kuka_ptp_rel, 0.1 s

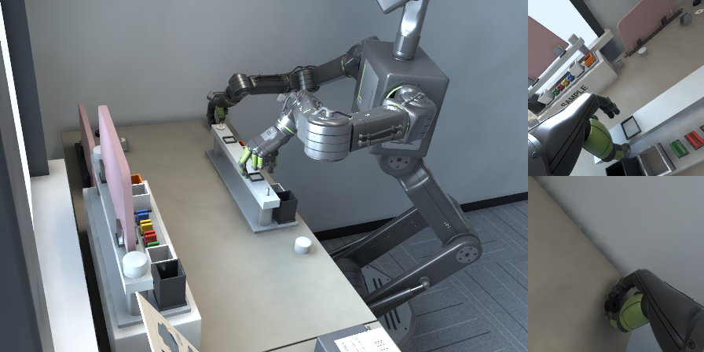R joints 39 42 -45 95 17 -97 85, 525 -339 17, 0 -1 -100, 58 -81 1, 24, tips 15 25 125, 24 63 126, 7 66 126, -10 40 66, -21 39 60. L joints 98 42 -106 135 53 -93 114, 397 152 139, -1 0 -100, -94 -33 1, 58, tips 15 -10 125, 23 -83 126, 6 -83 126, -10 -40 66, -22 -39 59. Torso joints 358. Base. Camera 508 1351 879, -9 -84 -53, -99 4 10

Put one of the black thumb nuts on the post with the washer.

R: GRIP(6.6)
R: SET_thumb({thumb_x 0.9, thumb_y 8.2, thumb_z -3.0})
R: SET_index({index_x 0.1, index_y -3.6, index_z -0.9})
R: SET_middle({middle_x -0.7, middle_y -3.7, middle_z -2.1})
R: SET_ring({ring_x 0.0, ring_y 0.0, ring_z -2.0})
R: SET_little({little_x 0.0, little_y -1.0, little_z -2.0})
L: GRIP(57.8)
